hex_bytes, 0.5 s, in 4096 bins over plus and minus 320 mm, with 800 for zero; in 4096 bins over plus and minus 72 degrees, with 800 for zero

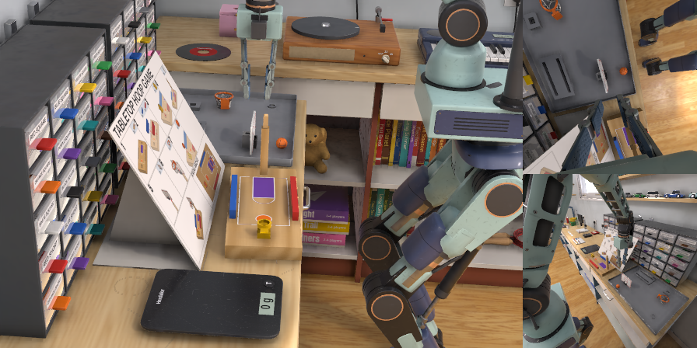R 13 627 1662, 0 100 0, 100 0 -5, 32. Base. Camera 795, 2 45 89, 100 -4 0

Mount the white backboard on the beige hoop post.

9197CF94E80A80980FC51800800800
